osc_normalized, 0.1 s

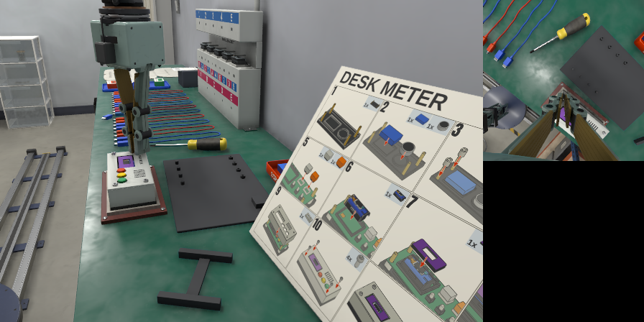R 659 317 78, 0 0 -100, 99 -13 0, 7. Base. Camera 1214 -178 346, -48 79 -40, 85 52 1

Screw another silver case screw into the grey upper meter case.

[0.002, 0.000, -0.001, 0.000, 0.000, -0.245, 1.00, 0.000, 0.000, 0.000]
